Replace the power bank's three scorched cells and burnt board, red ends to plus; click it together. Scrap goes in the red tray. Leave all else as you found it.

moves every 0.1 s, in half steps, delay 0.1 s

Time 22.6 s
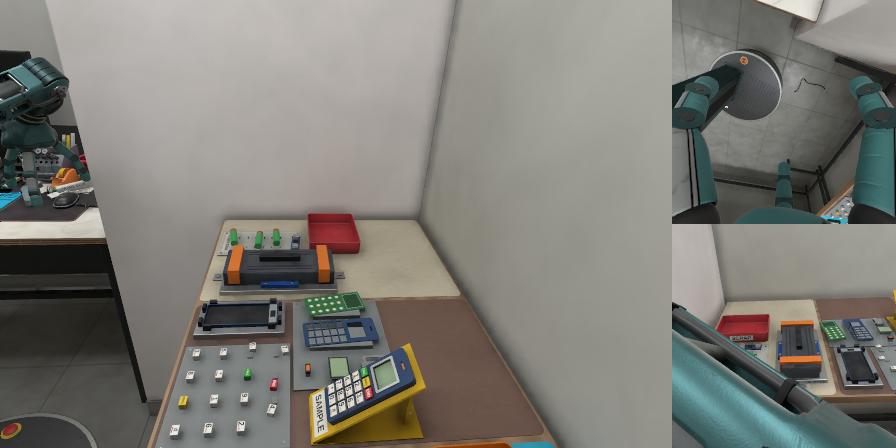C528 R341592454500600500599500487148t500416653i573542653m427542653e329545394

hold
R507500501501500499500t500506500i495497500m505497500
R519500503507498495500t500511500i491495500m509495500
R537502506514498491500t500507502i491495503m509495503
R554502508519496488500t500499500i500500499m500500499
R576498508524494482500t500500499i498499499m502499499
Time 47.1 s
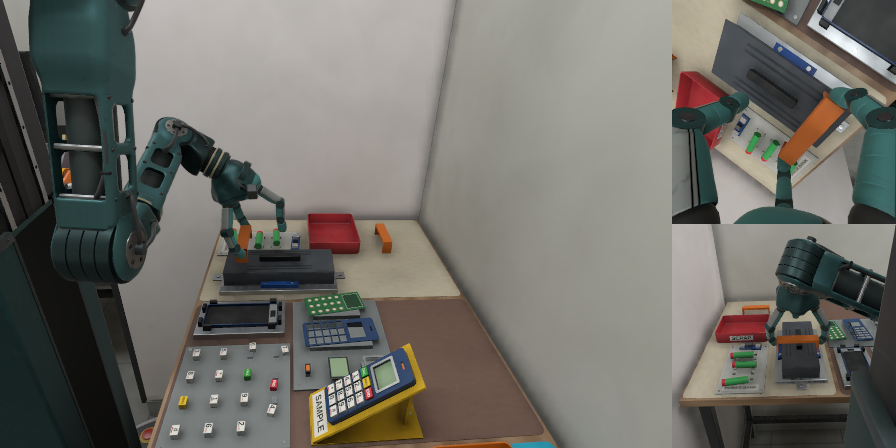C528 R468600428534594504406534490101t500448653i554531652m446531652e426571362

R589504553500500500500
R594506554
R595506555500500500500
R594506557
R592506556
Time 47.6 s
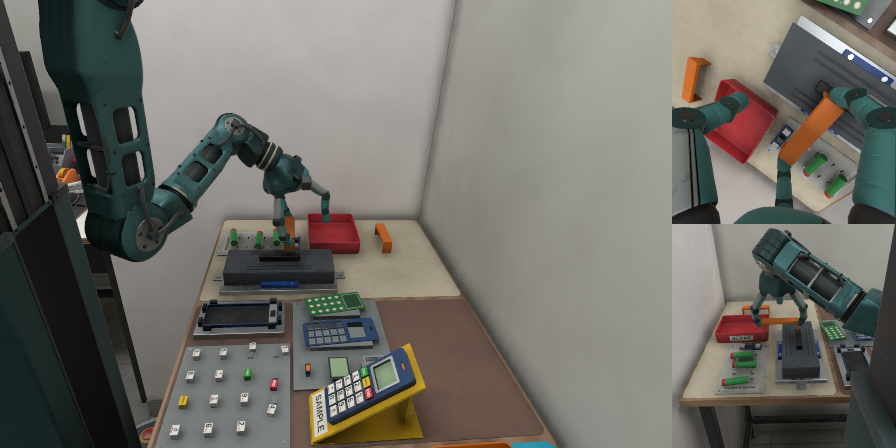C528 R495601443533594503406533490101t500448653i554531652m446531652e428574383

R592506556
R591508557501500501500
R591508557
R591508557
R591508557
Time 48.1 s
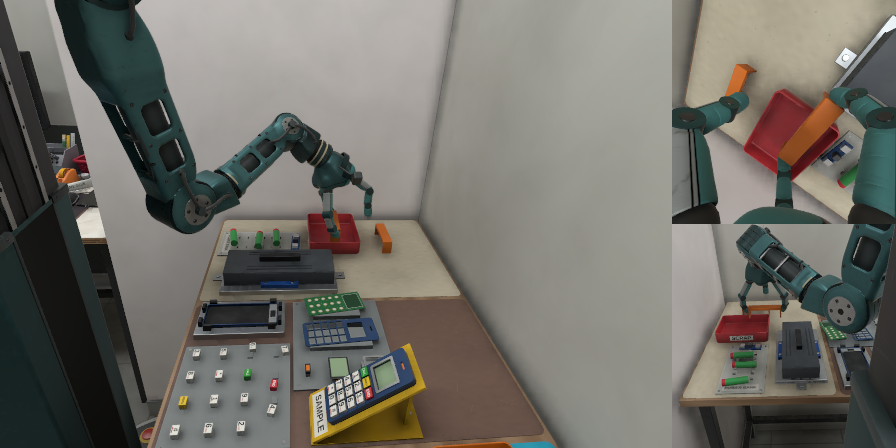C528 R519603458532595503406532490101t500448653i554531652m446531652e443571402

R590512556
R579524549
R557546538
R534558525
R512554511
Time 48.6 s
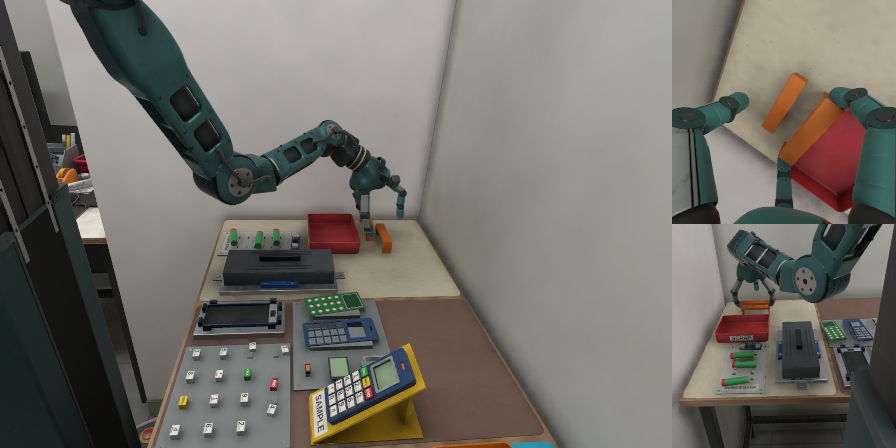C528 R536612467532595503406532490101t500448653i554531652m446531652e456563414

R502542504
R497530500
R497516500
hold
R499502501
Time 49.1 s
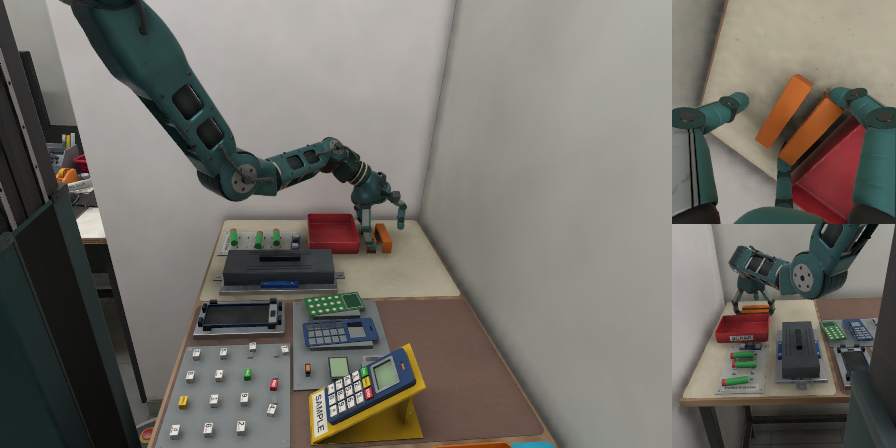C528 R536618467532595503406532490101t500448653i554531652m446531652e456563415

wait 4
R500502500
Ri491495501m509495501
Rt500497500i493496501m507496501
Rt500488502i501500502m499500502
Rt500479502i510506502m490506502
Rt500475500i513507501m487507501
Rt500481499i515509499m484509499
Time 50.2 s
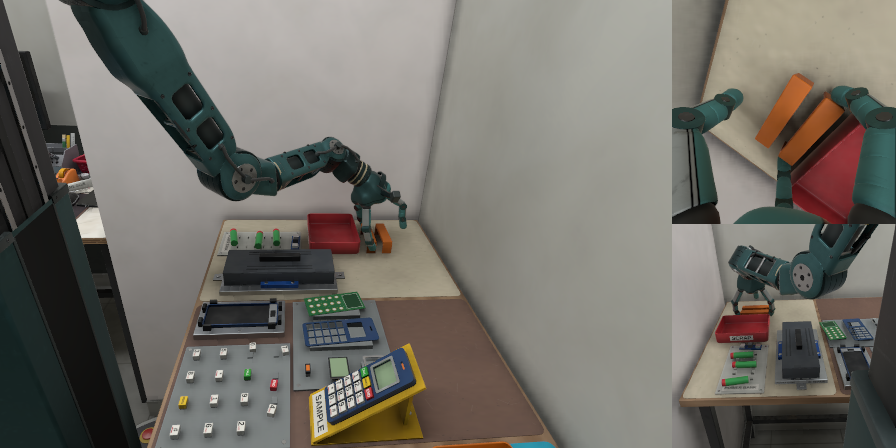C528 R535618467532595503406532490121t500433655i560535654m440535654e456563415

Rt500488498
Rt500493499
Rt500495499
Rt500498500
Rt500504500i499499500m502499500
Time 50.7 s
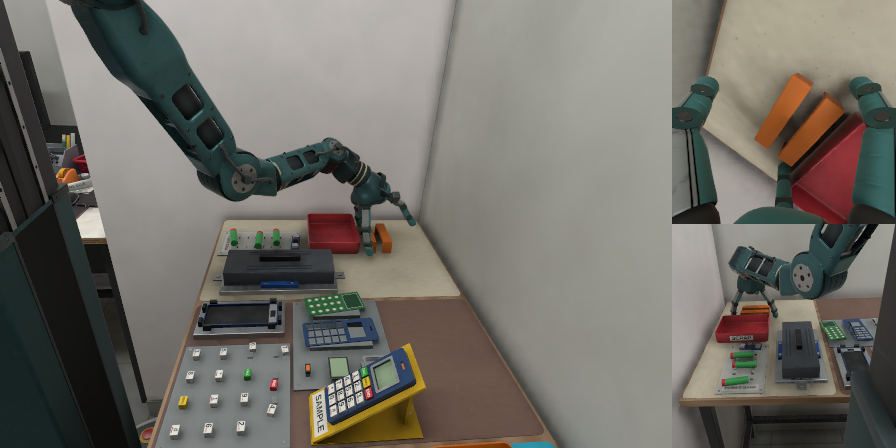C528 R535618467532595504406532490148t500414653i572542653m427542653e456563415

R500490500t500512500i494496500m507496500
R500476500t500512500i490494500m510494500
R496458496t500510500i490494500m510494500
R488446489500502503500t500507500i491495500m509495500
R472454478500508506500t500505500i491495500m509495500
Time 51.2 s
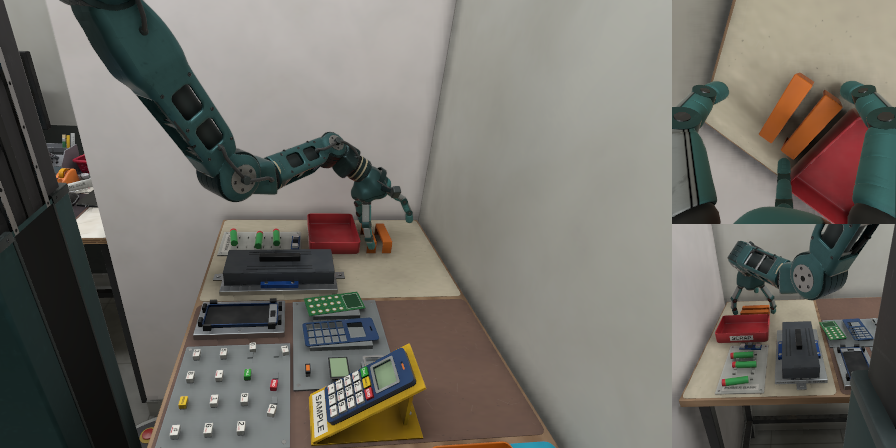C528 R535612467532595504406532491126t500428653i562536653m438536653e455564414

R456470466498512509500t500504500i491495500m509495500
R444486458499514510500t500505500i491495500m509495500
R439492457499516510500t500507500i491495500m509495500
R439496454499518510500t500508500i490494500m510494500
R439496454499516510500t500508500i490494500m510494500
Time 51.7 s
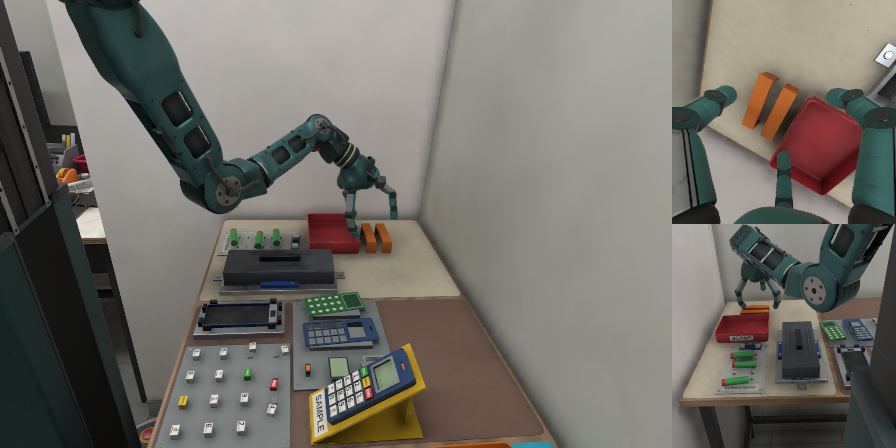C528 R522606457525597500403525502101t500437653i549528653m451529653e448568407

R441496455501516511500t500508499i490494498m510494499
R439496454501516511500t500508500i490494494m510494494
R439496454501516511500t500508500i490494489m510494490
R439498454501516511500t500509500i489494486m510494486
R442496454501516511500t500512494i490494489m510494489
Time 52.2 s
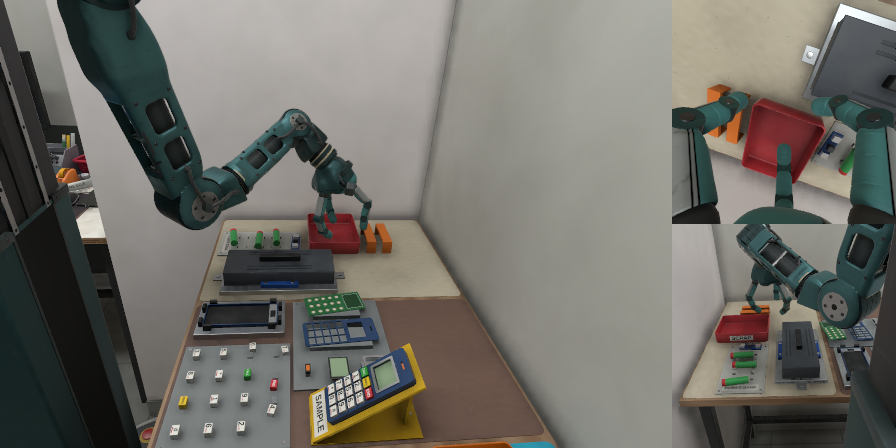C528 R505605445516599498403516516068t500450653i533519645m467519646e440572399

R441496452501516511500t500512490i495497494m508495493
R439496454501516511500t500512487i497498498m503498497
R439498454501516511500t500511489i497498500m503498499
R441496455502516510500t500510493i498499500
R441496455502516510500t500504501i496497498m505497498
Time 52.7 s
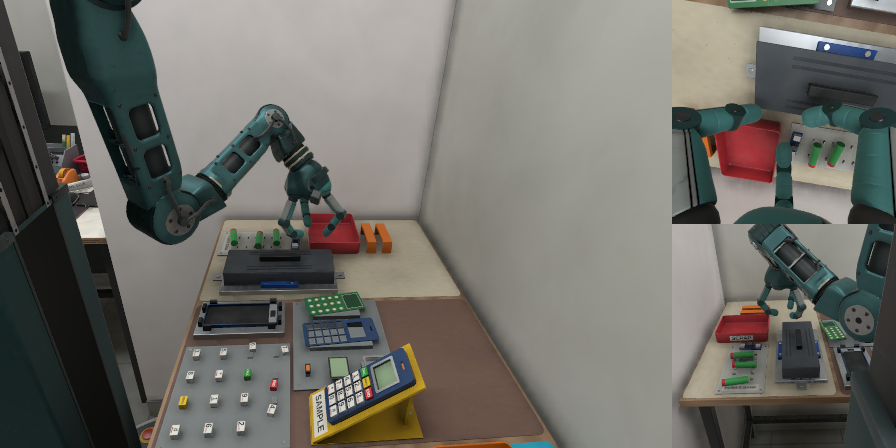C528 R488604432506600499405506532040t500470638i524514637m476514636e432574389

R447504458502516510500t500494505i499500500m501500500
R453514463502514510500t500497499
R469522475t500501496
R485528490500504503500t500505495
R497522497
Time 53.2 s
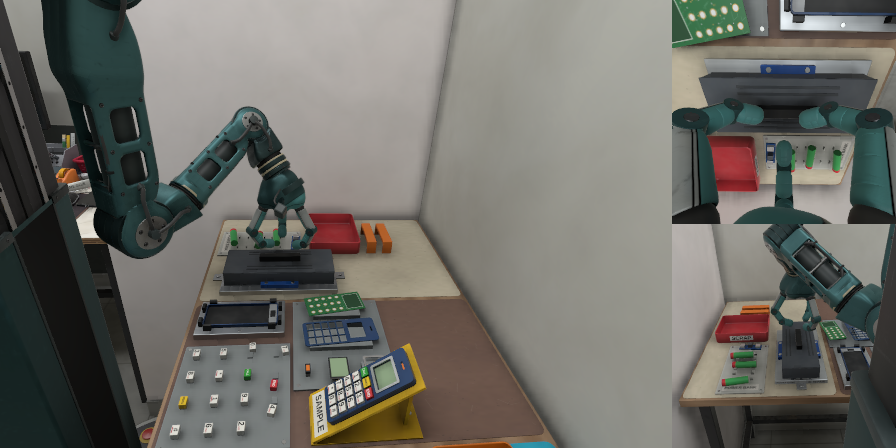C528 R477607424500600500409500541039t500469637i523513637m477513636e426574381

R500510500t500503500
hold
hold
R500510500
R500520500
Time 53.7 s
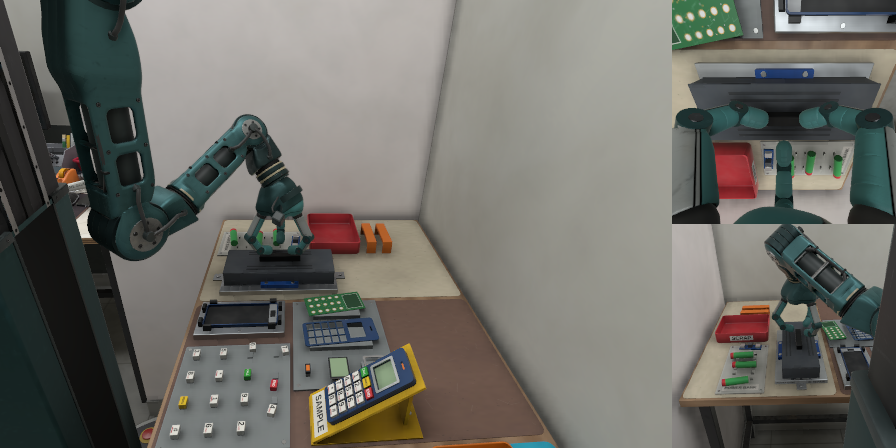C528 R477609424500600500409500541037t500473637i523513637m477513636e426574380

R500530500
R500534500
R500528500
R500518500
hold
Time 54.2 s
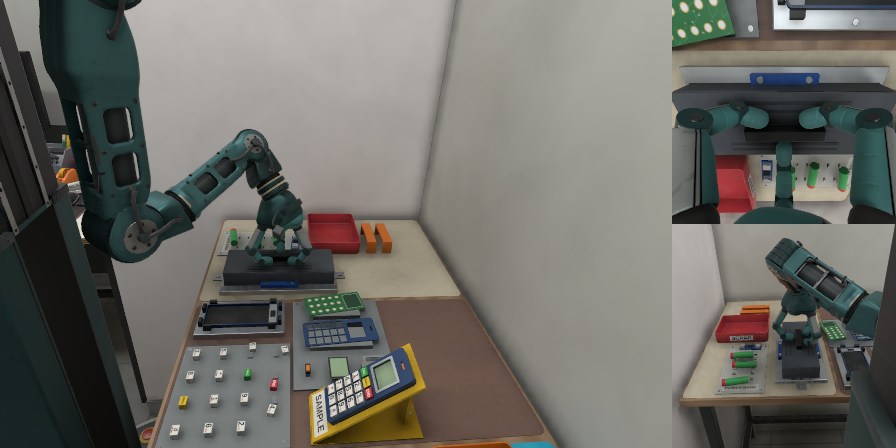C528 R477616424500600500409500541037t500473637i523513637m477513636e425574378

R500502500
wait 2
R500500497t500505500i495497500m504498500
R501500496
Rm504498500
Rt500503500i495497500m501500500
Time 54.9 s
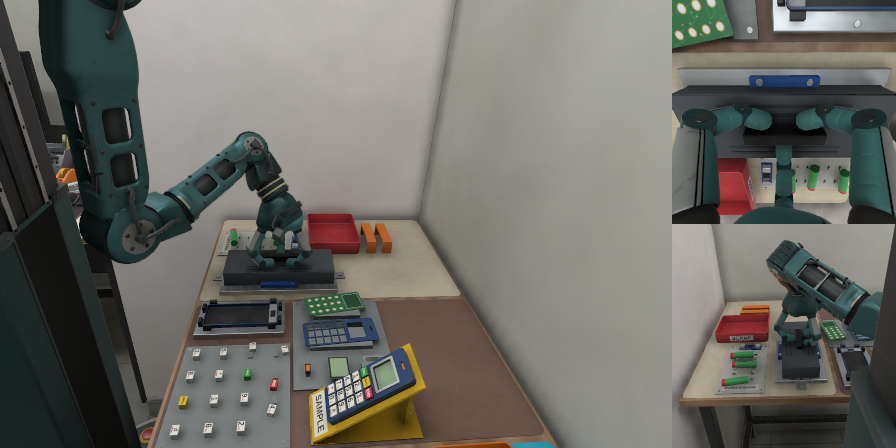C528 R477617423500600500409500541028t500478637i519511637m480512637e424574378

Rt500503500i495497500m499500500
Rt500503500
Rt500504500i495497500
Rt500504500i495497500
Rt500504500i495497500
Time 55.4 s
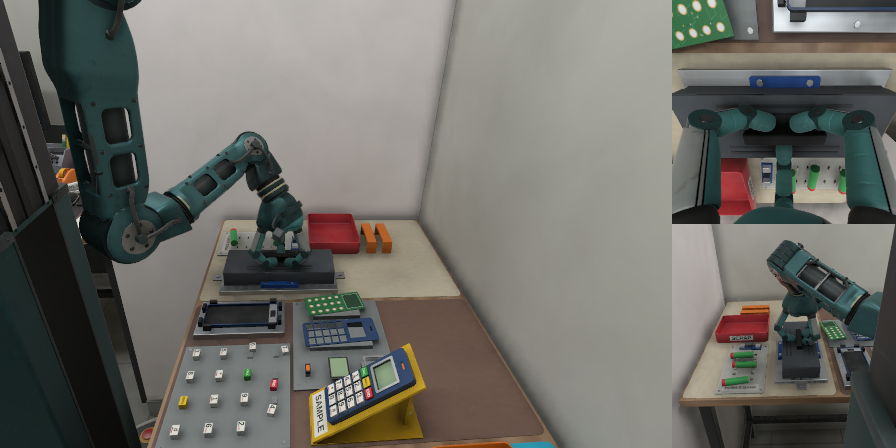C528 R477617423500600500409500541021t500482637i512507637m479512637e424574378

Rt500504500i495497500
Rt500504500i495497500
Rt500504500i495497500
Rt500504500i495497499
Rt500504500
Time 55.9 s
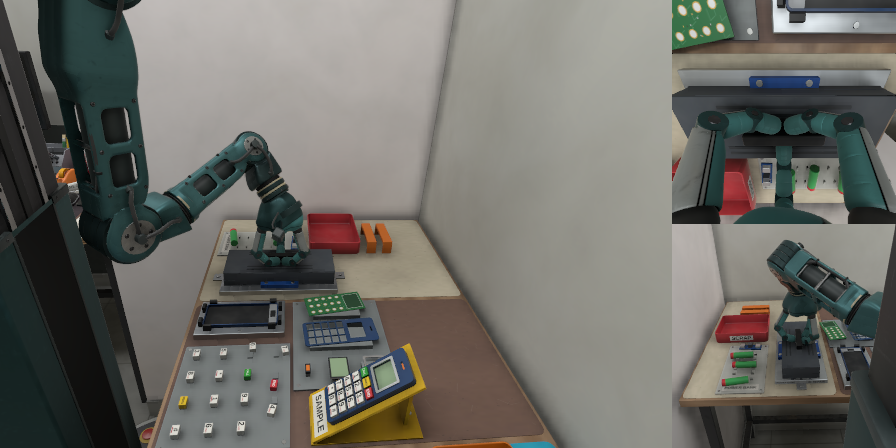C528 R477616423500600500409500541013t500488637i507504638m478513637e424574378

Rt500505500
Rt500505500
R500500500t500503499i498499498
R500494500t500504495i492495493m508495495
R500484500t500509491i485491486m515491490
R500470500t500511490i483490484m517490488
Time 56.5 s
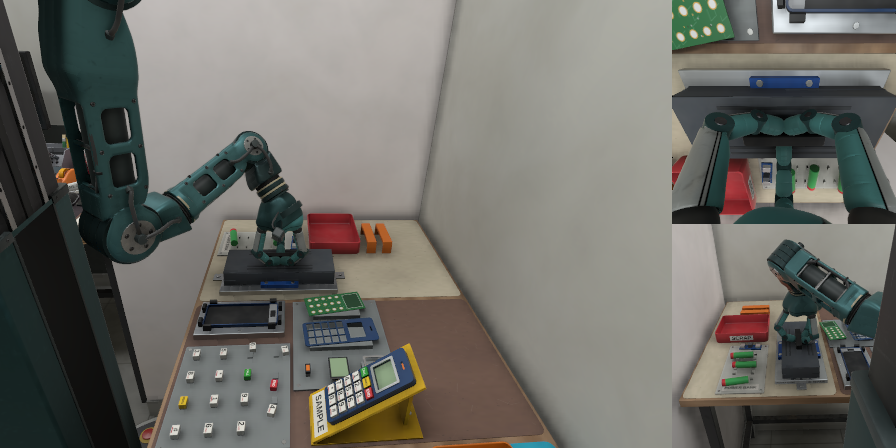C528 R477616423500600500409500541010t500492637i507504637m479512636e424574378

R503458503t500512491i482490483m518490488
R517452505t500508494i486492488m514492491
R536454508
R566474513
R590498519t500509492i485491486m516491490
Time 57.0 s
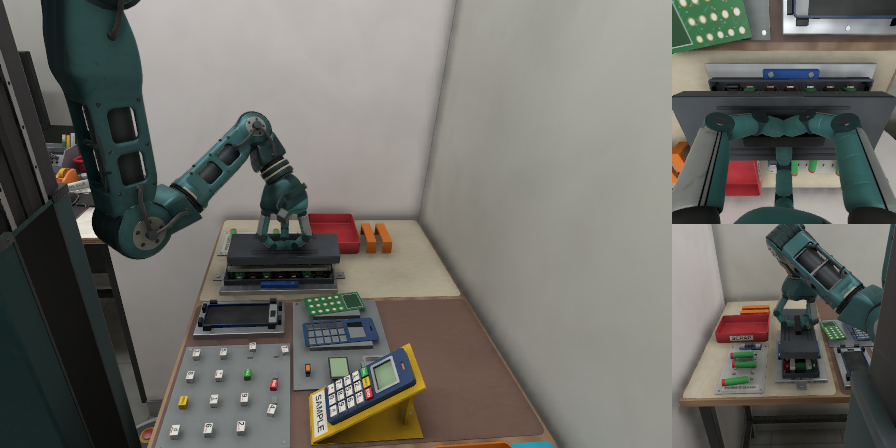C528 R485605425500600500409500541009t500493636i506503637m479512636e430574386

R606510522t500510491i483490484m517490488
R609514522t500511490i482489482m519489486
R609514522
R609514522m519489487
R610512523
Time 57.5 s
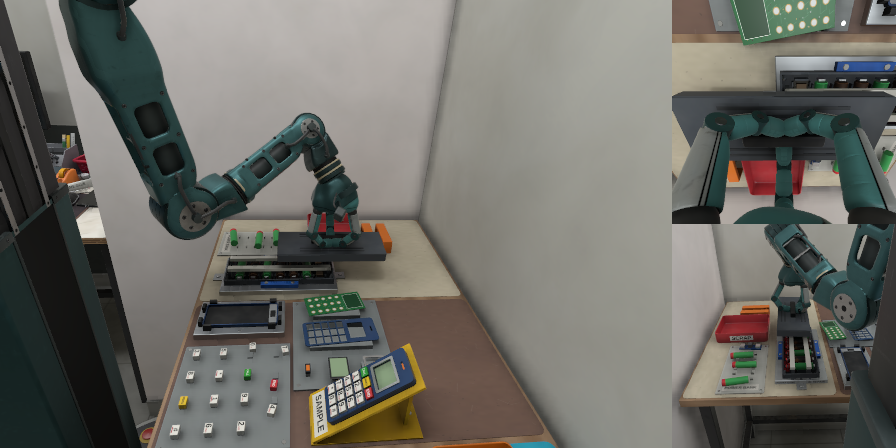C528 R510608430499600500409499541009t500493635i506503637m479512636e447570399

R610514523
R609514525
R603516522
R585530519
R560544514
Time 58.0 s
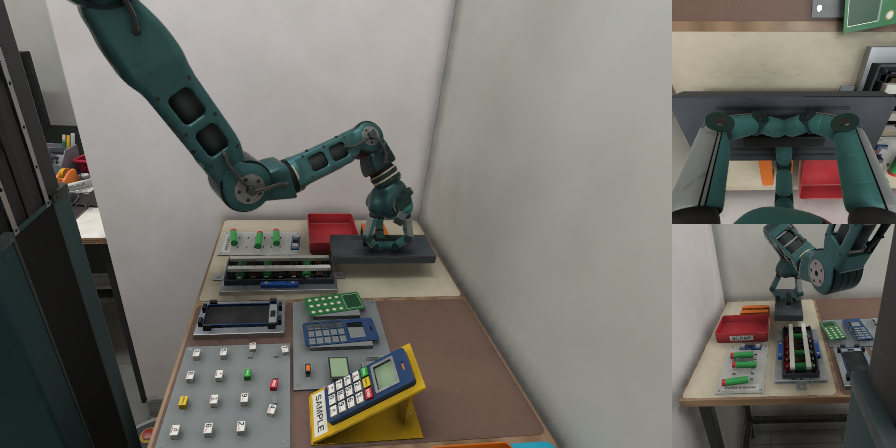C528 R538612435499600500409499541009t500493635i506503637m479512636e468560408

R530548508
R510542504
R500532500
R499522501501498499500
Rt500510492i483490485m517490489
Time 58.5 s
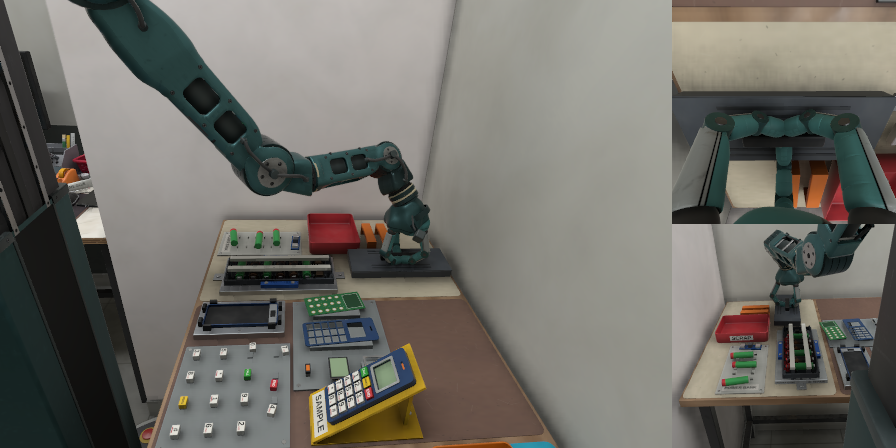C528 R544622437500600500409500541009t500493635i506503637m479512636e472557410

Rt500511491i483490484m518490488
Ri482490483m519489487
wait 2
Rt500503495i490494490m514492491
R500498500t500490501i506503498m505497497
Rt500483502i516509500m498501500
